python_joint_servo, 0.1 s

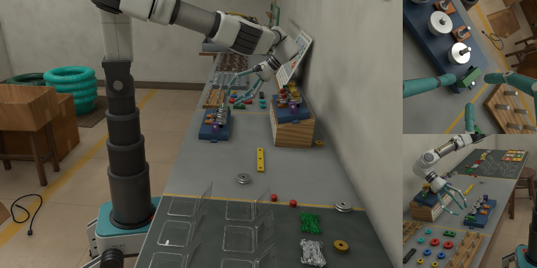R joints 70 1 -84 57 111 -96 -45, 460 132 87, -65 22 -72, -7 94 34, 48, tips 0 -30 199, 27 15 199, -26 15 199. Torso joints 398. Base. Camera 102 -1158 544, 15 89 -42, 99 -16 0
arm.servo_j([1.229, 0.015, -1.464, 1.001, 1.942, -1.670, -0.792])
arm.gripper.move(0.048)
arm.move_thumb(0.000, -0.030, 0.199)
arm.move_index(0.027, 0.015, 0.199)
arm.move_middle(-0.026, 0.015, 0.199)
torso.move(0.398)
base.move(0.000, 0.000, 0.000)

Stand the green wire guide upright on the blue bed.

arm.servo_j([1.225, 0.008, -1.464, 0.986, 1.938, -1.667, -0.798])
arm.move_thumb(0.000, -0.031, 0.199)
arm.move_middle(-0.027, 0.015, 0.199)
